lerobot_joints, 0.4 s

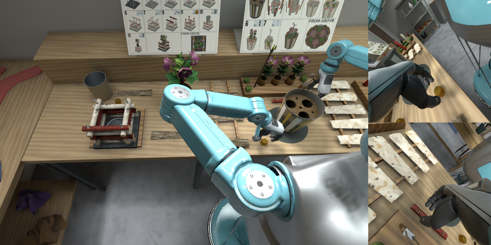R joints 95 28 -101 63 107 -91 -149, 555 -225 77, 35 8 -93, -94 0 -35, 27, tips 15 26 125, 21 68 125, 4 67 125. L joints 93 38 -109 125 75 -37 0, 332 32 54, 0 0 -100, -1 100 0, 40, tips 15 -19 124, 24 -74 125, 6 -74 126. Torso joints 318. Base. Camera -18 388 787, 51 -1 -86, -3 -100 -1
{"right_j1.pos": 95.5, "right_j2.pos": 28.2, "right_j3.pos": -100.7, "right_j4.pos": 62.8, "right_j5.pos": 106.7, "right_j6.pos": -90.9, "right_j7.pos": -148.9, "right_grip.pos": 28, "right_thumb_x.pos": 15.0, "right_thumb_y.pos": 25.9, "right_thumb_z.pos": 124.6, "right_index_x.pos": 21.3, "right_index_y.pos": 67.8, "right_index_z.pos": 125.4, "right_middle_x.pos": 4.0, "right_middle_y.pos": 67.5, "right_middle_z.pos": 125.4, "left_j1.pos": 93.3, "left_j2.pos": 37.5, "left_j3.pos": -109.3, "left_j4.pos": 124.8, "left_j5.pos": 74.6, "left_j6.pos": -37.0, "left_j7.pos": 0.5, "left_grip.pos": 41, "left_thumb_x.pos": 14.9, "left_thumb_y.pos": -19.5, "left_thumb_z.pos": 124.3, "left_index_x.pos": 23.7, "left_index_y.pos": -73.8, "left_index_z.pos": 125.3, "left_middle_x.pos": 6.4, "left_middle_y.pos": -74.2, "left_middle_z.pos": 125.5, "t1.pos": 317.7, "forward.pos": 0.0, "left.pos": 0.0, "turn_left.pos": 0.0}

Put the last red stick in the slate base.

{"right_j1.pos": 93.1, "right_j2.pos": 27.7, "right_j3.pos": -100.8, "right_j4.pos": 61.8, "right_j5.pos": 105.5, "right_j6.pos": -89.0, "right_j7.pos": -149.6, "right_grip.pos": 25, "right_thumb_x.pos": 15.0, "right_thumb_y.pos": 26.9, "right_thumb_z.pos": 124.6, "right_index_x.pos": 21.3, "right_index_y.pos": 65.8, "right_index_z.pos": 125.4, "right_middle_x.pos": 3.9, "right_middle_y.pos": 67.1, "right_middle_z.pos": 125.4, "left_j1.pos": 93.3, "left_j2.pos": 37.5, "left_j3.pos": -109.3, "left_j4.pos": 124.7, "left_j5.pos": 74.6, "left_j6.pos": -37.0, "left_j7.pos": 0.4, "left_grip.pos": 42, "left_thumb_x.pos": 15.0, "left_thumb_y.pos": -19.1, "left_thumb_z.pos": 124.8, "left_index_x.pos": 23.7, "left_index_y.pos": -74.2, "left_index_z.pos": 125.9, "left_middle_x.pos": 6.3, "left_middle_y.pos": -74.5, "left_middle_z.pos": 125.7, "t1.pos": 317.7, "forward.pos": 0.0, "left.pos": 0.2, "turn_left.pos": 0.0}
